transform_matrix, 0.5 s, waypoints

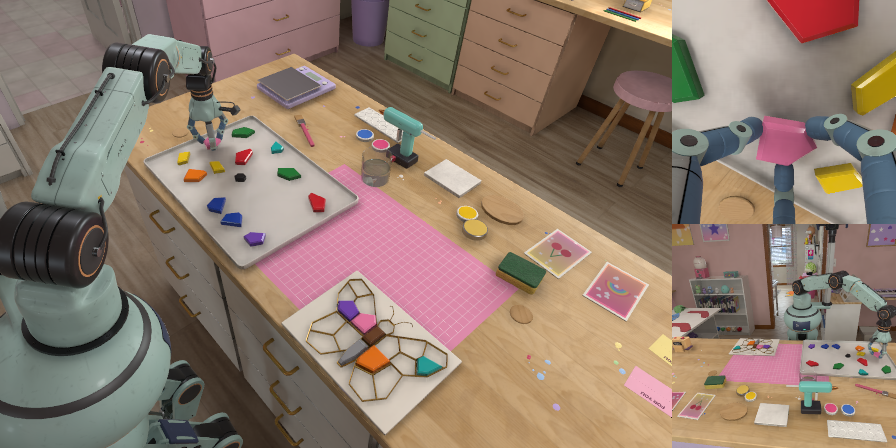R 472 472 39, 1 0 -100, -99 -14 -1, 41, tips 0 -28 147, 25 14 147, -25 15 146. Base. Camera -37 -645 891, 47 52 -71, 75 -66 2
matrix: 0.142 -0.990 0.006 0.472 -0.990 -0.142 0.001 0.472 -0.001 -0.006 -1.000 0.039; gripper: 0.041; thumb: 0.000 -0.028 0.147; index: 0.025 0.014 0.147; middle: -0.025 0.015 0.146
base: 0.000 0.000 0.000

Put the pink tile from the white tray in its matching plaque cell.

matrix: -0.437 -0.899 0.030 0.462 -0.899 0.437 -0.015 0.338 0.000 -0.034 -0.999 0.057; gripper: 0.026; thumb: 0.000 -0.019 0.144; index: 0.014 0.008 0.142; middle: -0.016 0.009 0.143
